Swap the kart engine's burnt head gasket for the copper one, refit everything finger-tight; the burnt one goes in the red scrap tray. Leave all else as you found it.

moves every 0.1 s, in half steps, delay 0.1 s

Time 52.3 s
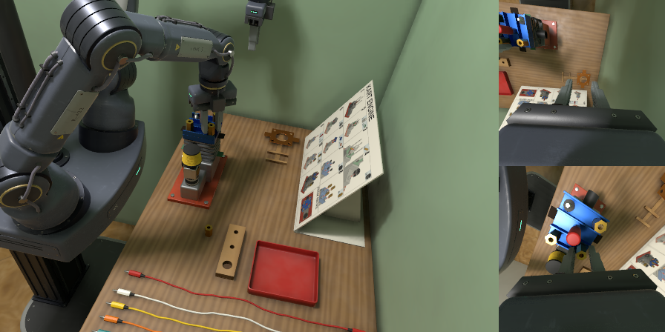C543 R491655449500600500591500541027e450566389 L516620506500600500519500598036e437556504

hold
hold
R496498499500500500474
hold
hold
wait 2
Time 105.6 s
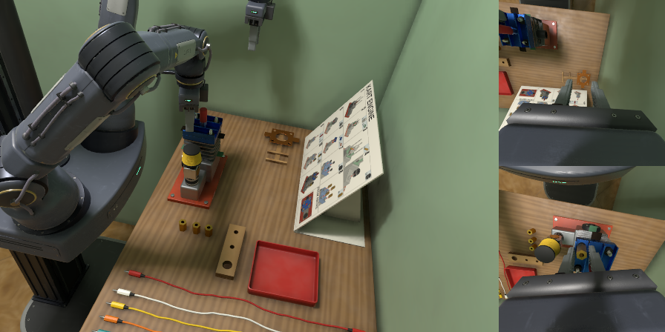C543 R477655452500600500504500600027e458572380 L516620506500600500519500598036e437556504

R497498497500612500500e474480516
R499498499500612500500
R499500499500590500500
R497498500500546500500
hold
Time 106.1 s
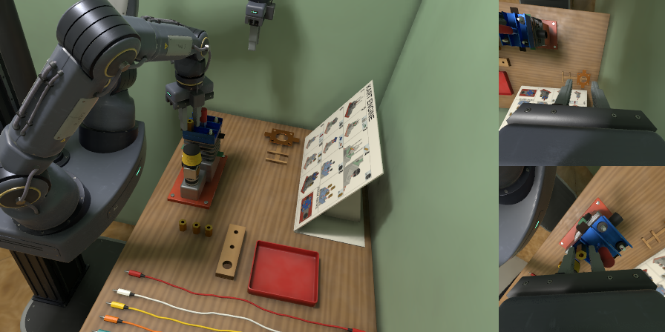C543 R477655452500600500584500555027e450566385 L516620506500600500519500598036e437556504

hold
hold
R497500497501500499474
hold
hold
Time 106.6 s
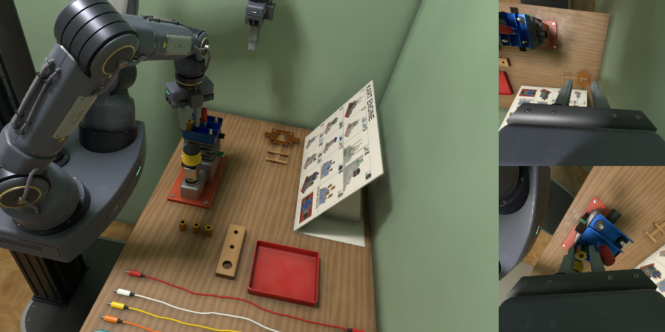C543 R477655452500600500587500550027e450566385 L516620506500600500519500598036e437556504

R499498499
hold
hold
R499498499500474500500
R499498499500430500500e524514487
R499496499499398499500
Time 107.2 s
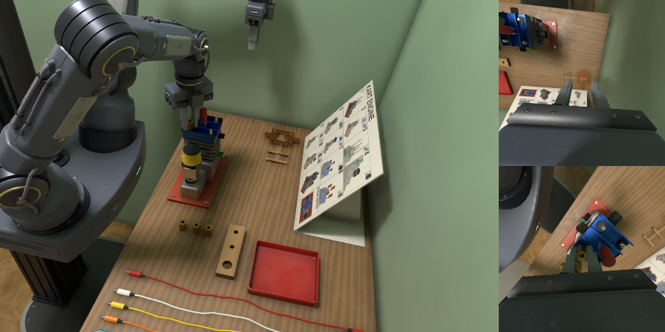C543 R476655452500600500580500560018e450566385 L516620506500600500519500598036e437556504

R499496499499386499500
R499496499500388500500e531526482
R499496499500384500500
R499496499500386500500
R499496499500386500500e531528485
